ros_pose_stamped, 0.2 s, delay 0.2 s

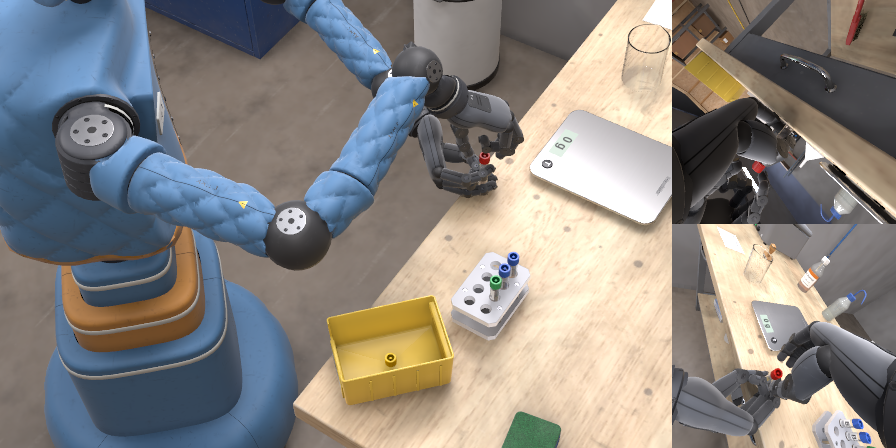R 645 -236 98, 0 -1 -100, 100 -8 0, 32, tips 17 23 124, 26 71 125, 6 71 125, -13 40 67. L 658 -237 30, 88 -48 -3, 46 82 33, 0, tips 27 -50 119, 25 -60 123, 6 -32 82, -13 -48 117. Camera 314 -1375 1409, 5 62 -78, 98 -17 -7
right_pose: {position: {x: 0.6454, y: -0.2356, z: 0.0982}, orientation: {x: 0.733, y: 0.680, z: -0.004, w: 0.003}}
right_gripper: {position: 0.0321}
right_thumb: {thumb_x: 0.0171, thumb_y: 0.0226, thumb_z: 0.1237}
right_index: {index_x: 0.0257, index_y: 0.0712, index_z: 0.1247}
right_middle: {middle_x: 0.0056, middle_y: 0.0712, middle_z: 0.1248}
right_ring: {ring_x: -0.0131, ring_y: 0.0402, ring_z: 0.0667}
left_pose: {position: {x: 0.6584, y: -0.2369, z: 0.0301}, orientation: {x: 0.291, y: 0.657, z: -0.056, w: 0.693}}
left_gripper: {position: 0.0000}
left_thumb: {thumb_x: 0.0271, thumb_y: -0.0498, thumb_z: 0.1188}
left_index: {index_x: 0.0248, index_y: -0.0604, index_z: 0.1229}
left_middle: {middle_x: 0.0056, middle_y: -0.0323, middle_z: 0.0817}
left_ring: {ring_x: -0.0127, ring_y: -0.0477, ring_z: 0.1172}

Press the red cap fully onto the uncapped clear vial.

right_pose: {position: {x: 0.6450, y: -0.2372, z: 0.0969}, orientation: {x: 0.456, y: 0.890, z: -0.001, w: 0.002}}
right_gripper: {position: 0.0319}
right_thumb: {thumb_x: 0.0171, thumb_y: 0.0228, thumb_z: 0.1236}
right_index: {index_x: 0.0256, index_y: 0.0715, index_z: 0.1247}
right_middle: {middle_x: 0.0056, middle_y: 0.0715, middle_z: 0.1248}
right_ring: {ring_x: -0.0133, ring_y: 0.0405, ring_z: 0.0668}
left_pose: {position: {x: 0.6589, y: -0.2368, z: 0.0291}, orientation: {x: 0.291, y: 0.657, z: -0.056, w: 0.693}}
left_gripper: {position: 0.0002}
left_thumb: {thumb_x: 0.0265, thumb_y: -0.0648, thumb_z: 0.1103}
left_index: {index_x: 0.0237, index_y: -0.0476, index_z: 0.1183}
left_middle: {middle_x: 0.0056, middle_y: -0.0378, middle_z: 0.0922}
left_ring: {ring_x: -0.0118, ring_y: -0.0393, ring_z: 0.1115}
